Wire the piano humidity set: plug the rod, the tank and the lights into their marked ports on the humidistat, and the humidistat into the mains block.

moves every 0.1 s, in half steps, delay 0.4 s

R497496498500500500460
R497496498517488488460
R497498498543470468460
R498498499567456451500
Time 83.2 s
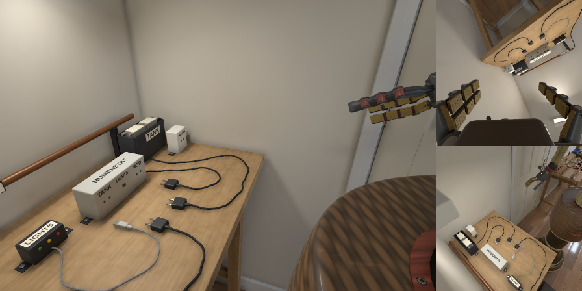C527 R574547377429548552431466437132e598416316

R498496499577450444500
R498496496580446440460
R498496496581446439460
R498498496581446439460
R498498499581446439460
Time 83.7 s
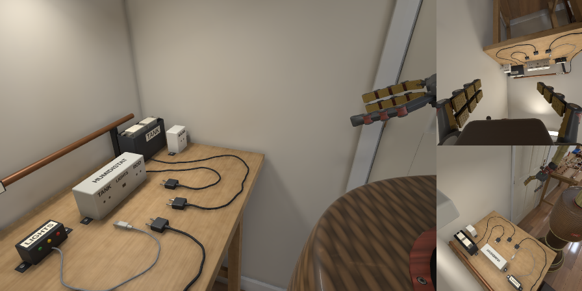C527 R574547377429548552444508417122e597417315

R485502503559452447460
R463508509525464459460
R446512514502472466463
R439512513496476466500
R439510510496476466500
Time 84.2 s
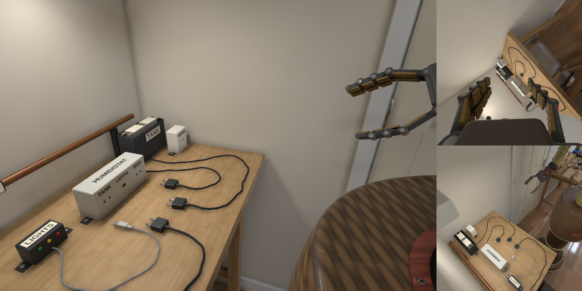C527 R574547377429548552508579439087e594419311

R438508507498476468500
R438510505497476468500
R438512505497476468500
R438510507500476467500
R437512509500476467500
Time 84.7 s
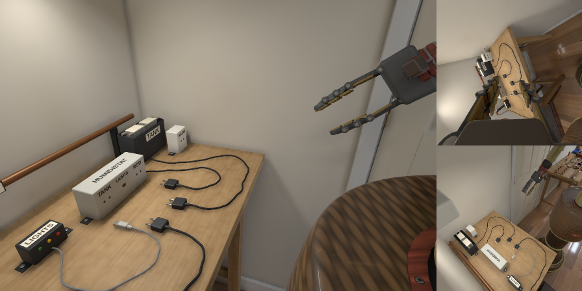C527 R560551381436568536547571448047e580413312

R435514505502476468500
R436514503503476467500
R438514502505476468500
R438514502506476469500
R437516499508476471500
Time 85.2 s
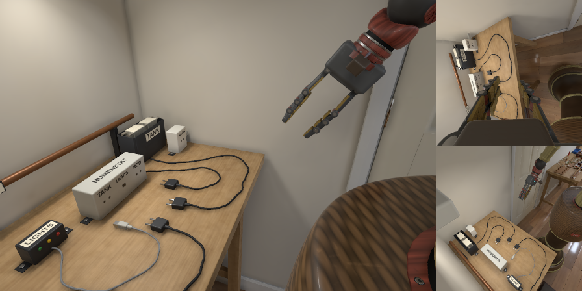C527 R544555383453585523576552461047e565408313

R438518497511474470500
R440520496512474471500
R441520494514474473500
R439520493516472477500
R439522490519470479500
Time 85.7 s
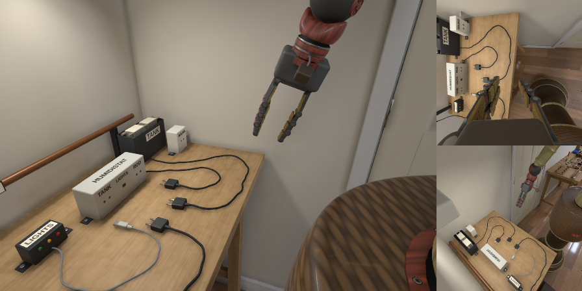C527 R528560384475595519594529483047e550406316

R439524487519470482500
R440526486520468485500
R441526484520466490500
R442524480519464495500
R444524477518464499500
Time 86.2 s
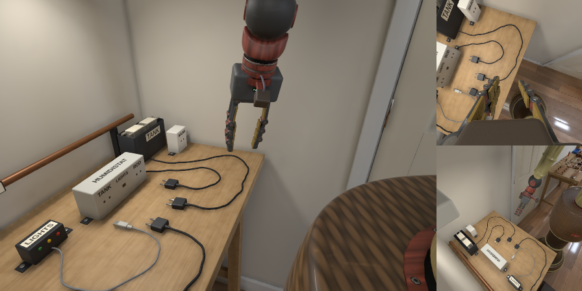C527 R512566383491595529599507510047e534404323

R446528478518464504500
R446532478517462508500
R446532475514462511500
R448532472510462513500
R452532470508462516500
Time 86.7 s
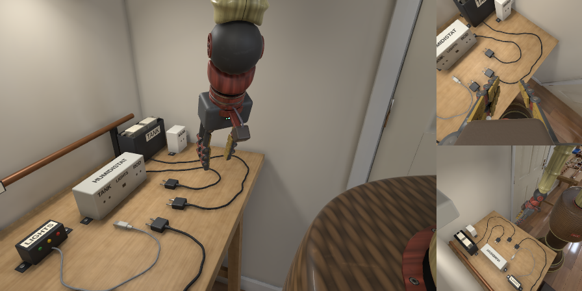C527 R496574378486590542591495540047e521411325

R453532469506462518500
R455530470505462519500
R457530471504462521500
R458530469504464521500
R465526473502468520500
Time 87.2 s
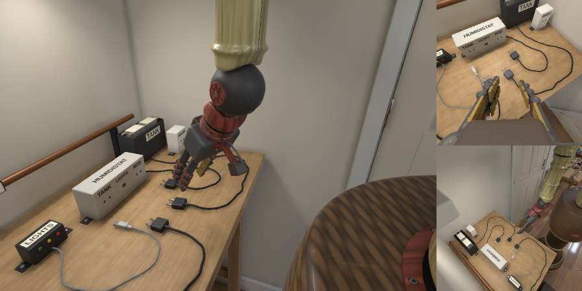C527 R483582373466584543576497565047e515422329

R474518477502476517500
R488508486500484510500
hold
R503498500
hold
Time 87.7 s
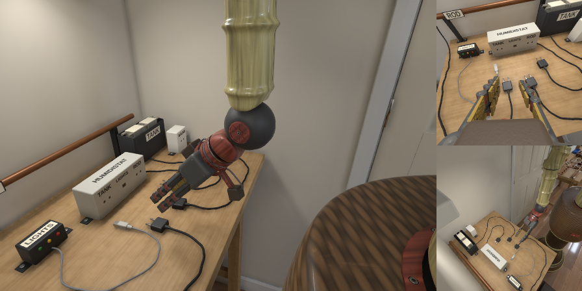C527 R470591365440574531551505586047e514435339

hold
hold
hold
R502496497502500501500
R504494498
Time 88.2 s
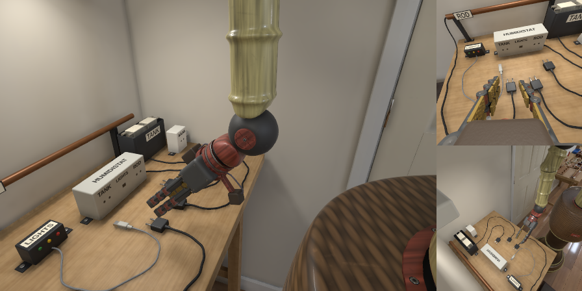C527 R468592363435571526545508589047e515439342

R505492497
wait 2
R501498498
hold
R498506499501498498495
R493524502504496498500
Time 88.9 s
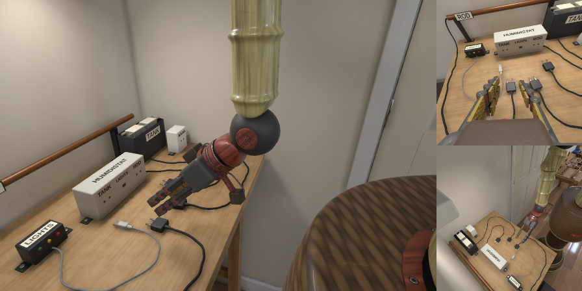C527 R469592363435571527545507589047e516438342

R488542503507492498500
R485554506510488497500
R486556505508490496500
R493550502504494498500
R498536499503496500500
R501524498
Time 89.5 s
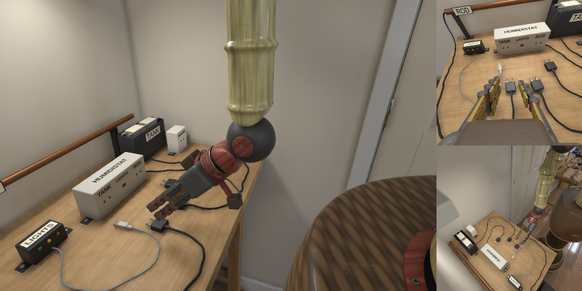C527 R468595364435571527543505590044e513444344

R501514498
hold
hold
R502498497500500500460
R502496497500500500460
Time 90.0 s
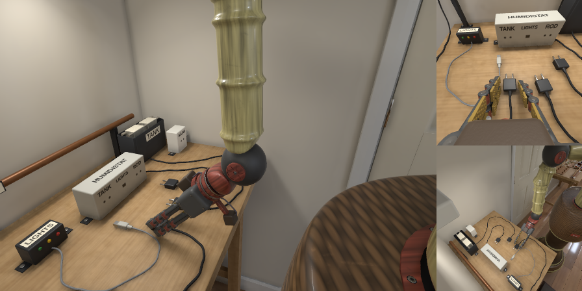C527 R465609365434571525536500593042e510456348

R502496497500500500460
hold
R501498498500500500463
hold
hold
hold
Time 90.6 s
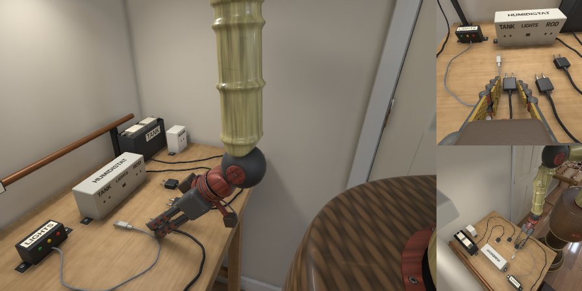C527 R465610365434571526536500593037e510457348

hold
hold
R502478501
R499456507
R497434530
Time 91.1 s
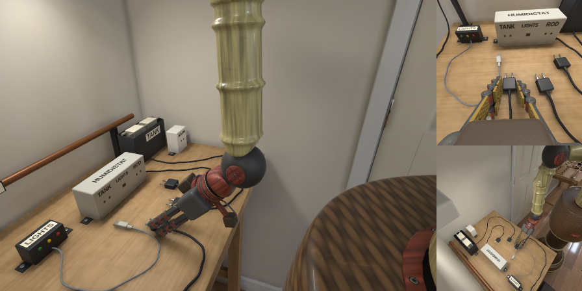C527 R465610365434571525536500593033e510457348

R495428552
R491438577
R487456594502498501500
R485478600
R485492600
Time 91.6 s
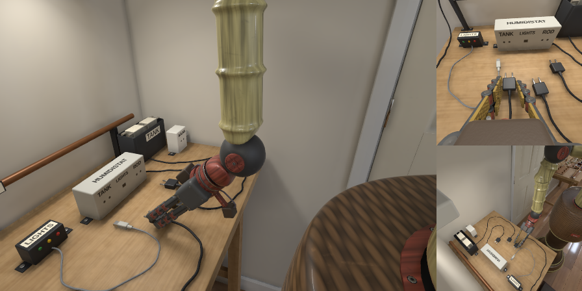C527 R464605366435571525536500593033e512450346

R486504586500500500500
R487510571
R486516553502500501500
R486518537
R484518523
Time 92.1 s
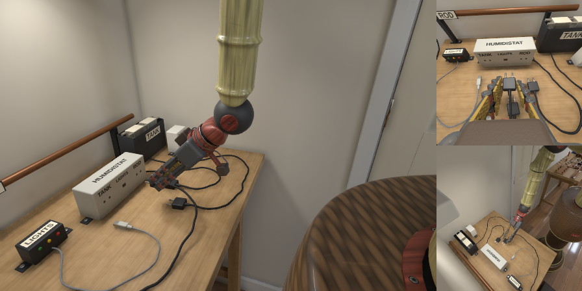C527 R460594391434571525535500594033e516444351

R485514513
R487508507
R490502503
R494498501
R498498499
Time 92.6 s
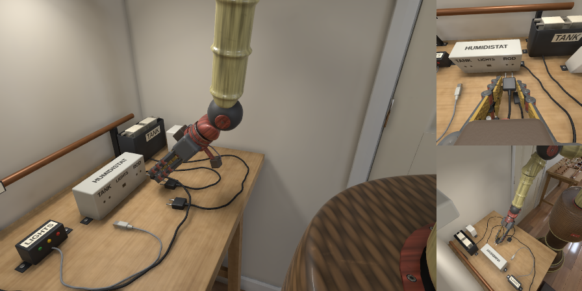C527 R456599405434571524535500594033e516451356

hold
R501496498
hold
hold
R496496502500498500500
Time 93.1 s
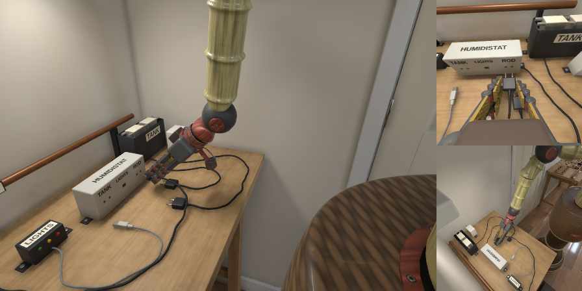C527 R453601406434571525535500594033e514454357

R491496505
R488496506
R488496503
R489496501
R490496503
R492496501
R492496501
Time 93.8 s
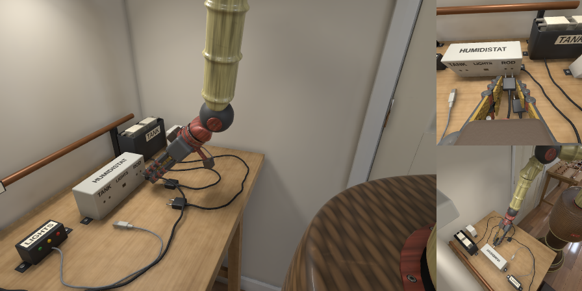C527 R451601407434571524534500594033e513454357

R492496501
R490496503
R489496501
R485496503
R479496507
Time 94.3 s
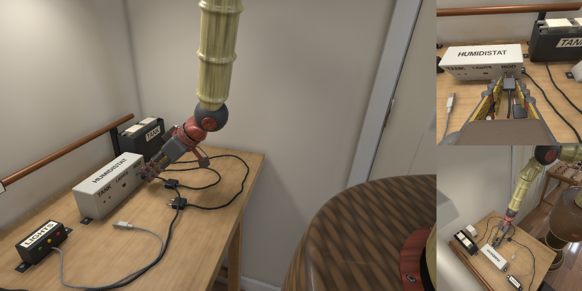C527 R448602408434571524534500594033e511455357

R475494509
R475494509
R470494509
R465494513
R459492514
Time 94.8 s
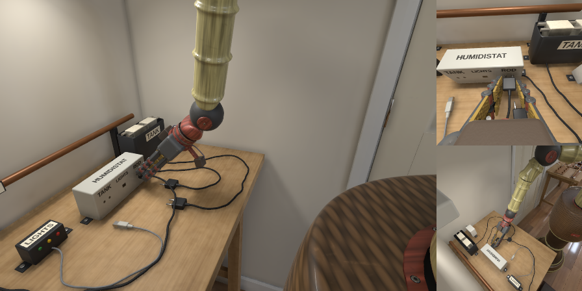C527 R445601409434571524534500594033e509456356

R463492512
hold
R473492509
R482494506
R493494502
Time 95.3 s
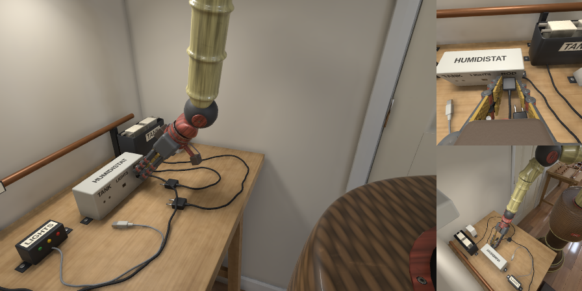C527 R444601410436573524535500594033e507456356

R500496497
R504496495
R507496495
hold
hold
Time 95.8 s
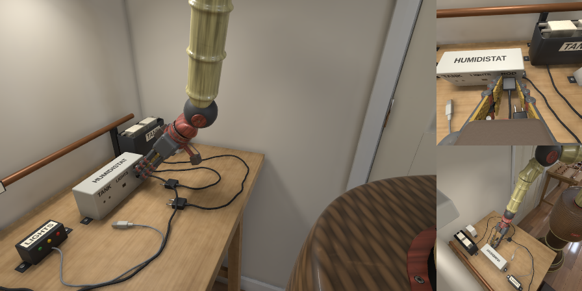C527 R444601410436573524535500594033e507455356

R504496495500498500500
R501496496500498500513
hold
R501496496
hold
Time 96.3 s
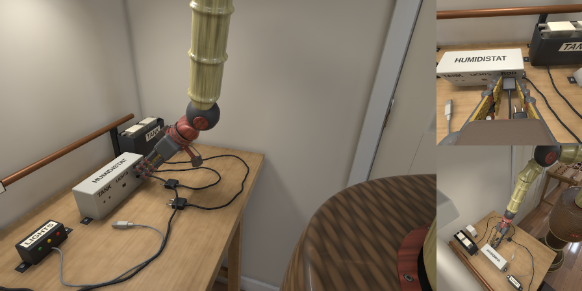C527 R444602410434571524535500594033e508456356

R502496497500500500500
hold
hold
hold
R513484493
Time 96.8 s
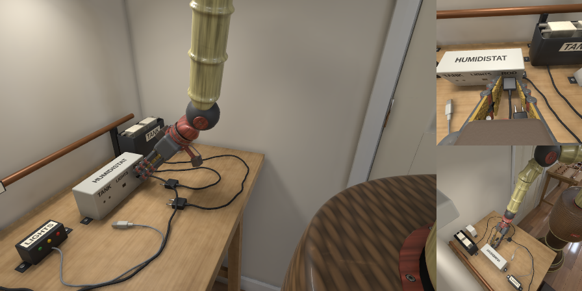C527 R444602409434571524535500594036e508456356

R529474482
R550464468500498500500
R569466455500496500500
R579468445500492500500
R581476439500488500500
R577488438500488500500
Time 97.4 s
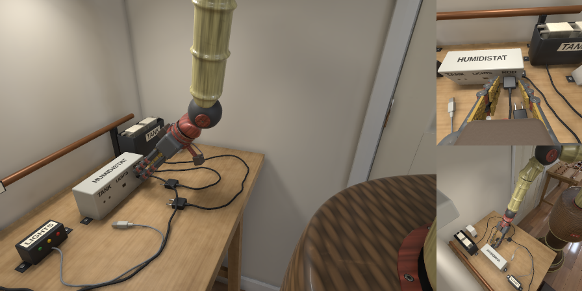C527 R446599408434571524535500594046e510453355

R571496442500488500500
R559506447499490502500
R548510459499492502500
R535516469500494500500
R524516479
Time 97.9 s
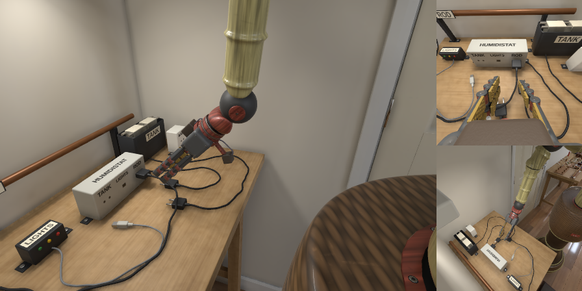C527 R463593396433571521529500596046e522443353

R514516485500498500500
R509514492
R505508497
R504502498
hold
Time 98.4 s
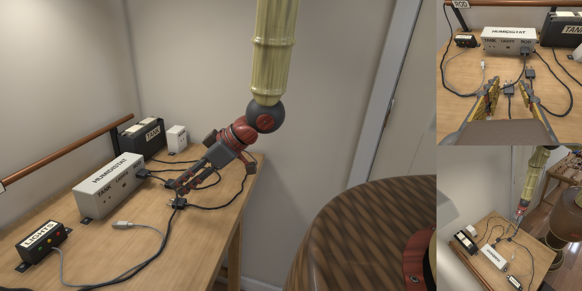C527 R476596385431571516522500597046e529444355

hold
hold
R507510498
R510526497
R510538497
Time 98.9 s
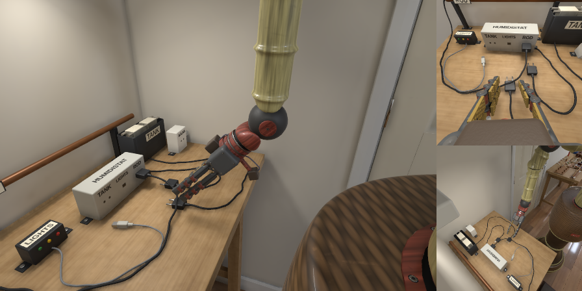C527 R477599385431571515522500598046e530447356

R502540501500498500500
R492536501
R484524500
R484510500
R487502500
hold
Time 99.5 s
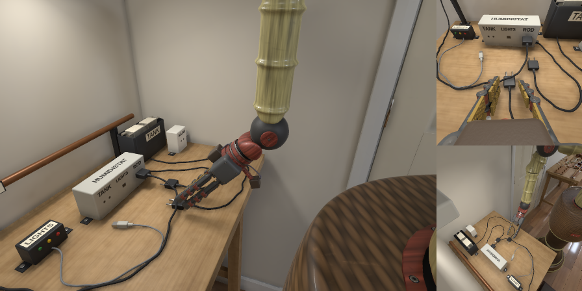C527 R478605385431571515522500598046e530454359

hold
hold
R501496498500500500460
R501496498500500500460
R501496498500500500460
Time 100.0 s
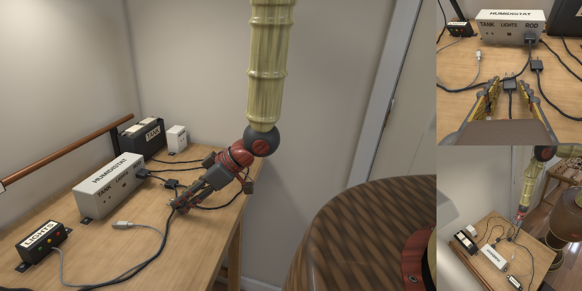C527 R474610385431571515521500598046e527458360

hold
hold
R501498498502500501460
R501498498502500501462
hold
hold
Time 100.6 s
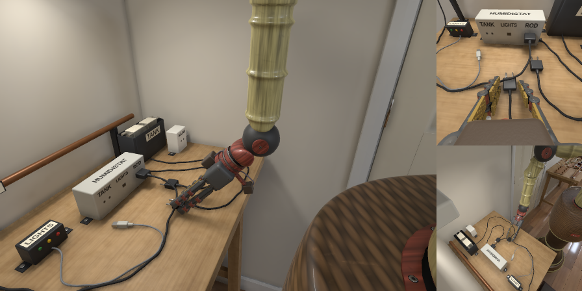C527 R474610385431571514521501598041e527458360

hold
hold
hold
hold
hold
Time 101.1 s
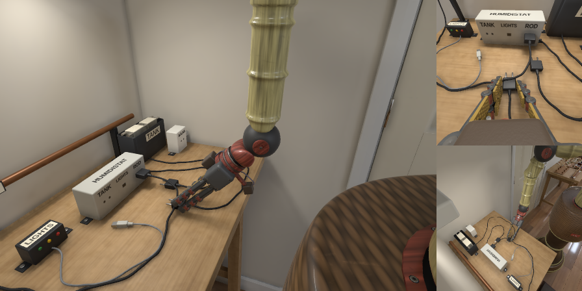C527 R474610385431571515521500598034e527458360

R522496494
R541494489
R560484486
R561472484
R544454486
R514440488498502499500
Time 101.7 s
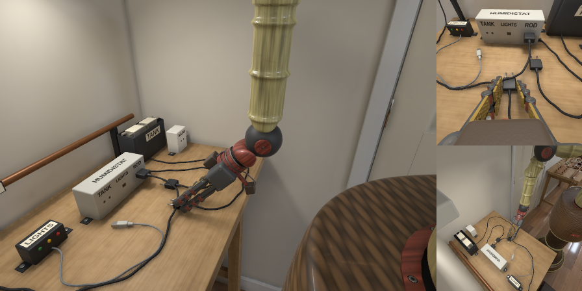C527 R477610385431571515521500598033e528458360

R479434488500504497500
R450438483500504500500
R422450477500506500500
R401464473499510502500
R393480472500510503500e406488462
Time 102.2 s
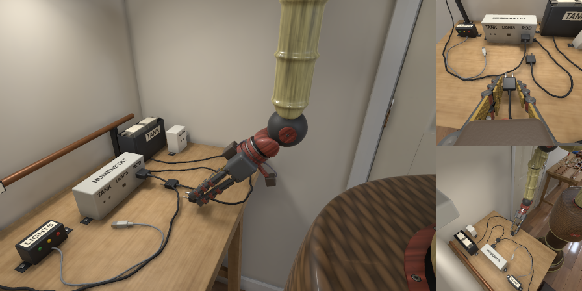C527 R486600382431571516523500597033e537449358

R394492470500510503500e408504466
R406506474502508501500e417512470
R419518480502508501500e426526478
R440526486
R457530494
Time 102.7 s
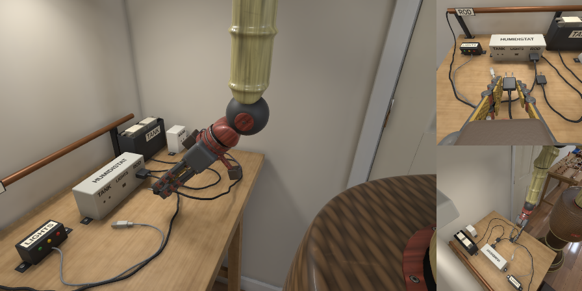C527 R463591376433571521530500596033e520439347

R470528499
R479522501
R485512503500502500500
R488504503
R493500499
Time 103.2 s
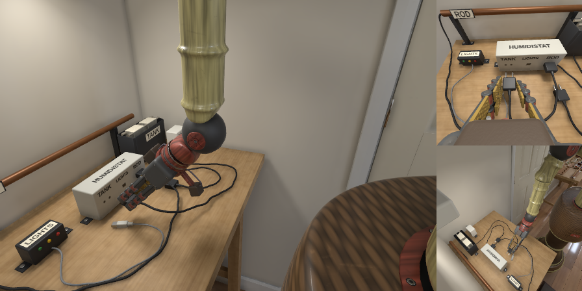C527 R446598373434571524534500594033e503445342

R498498499
R500498500
hold
hold
hold
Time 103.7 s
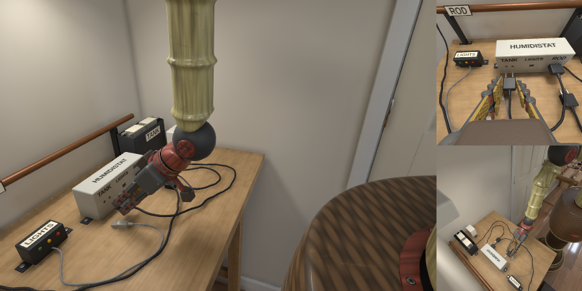C527 R442601374434571525535500594033e499449342

R498496503499498502500
R492496507497496500500
R489496507
R486496505500498500500
R489496501
R492496501
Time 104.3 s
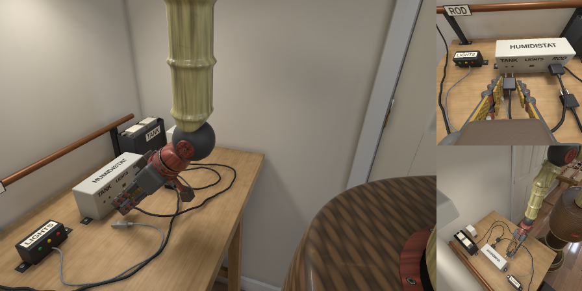C527 R441601374434571524534500594033e499449343

R493496502
R493496502
R492496501
R490496503
R488496503
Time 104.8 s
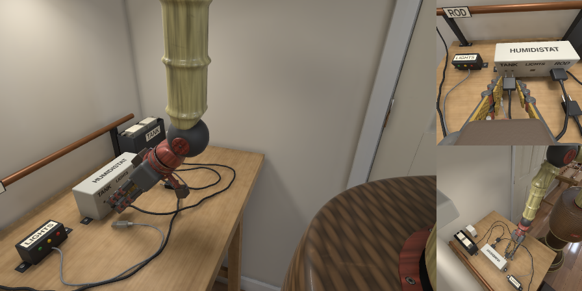C527 R438601376433571522532501595033e497450343

R483496505
R479494507
R474494507
R473494509
R471492511
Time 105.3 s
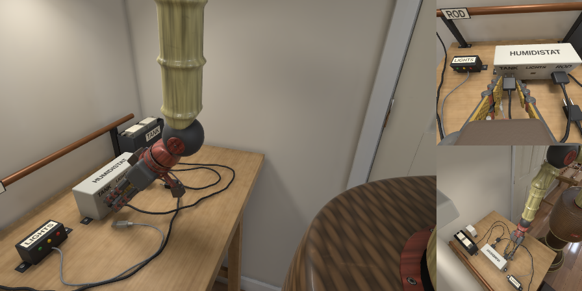C527 R436601377433571522533501595033e496450343

R465492513
R460492515
R460492515
hold
R473494509
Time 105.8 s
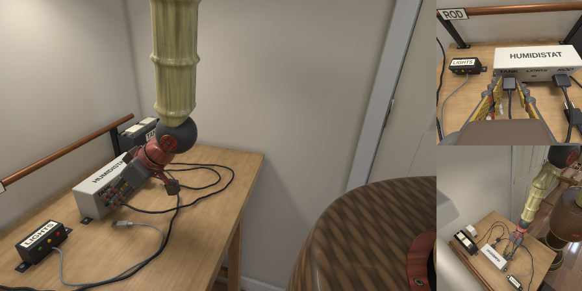C527 R433601378435573522533501594033e494450342

R483494505
R493496502
R501496498
R505496497
R509496495
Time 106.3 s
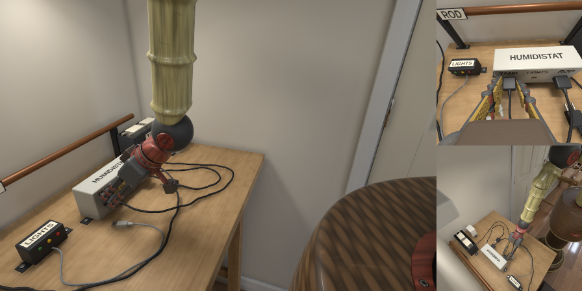C527 R432601378436574522533501594033e493450341

hold
hold
R505496497
R501494498500500500513
hold
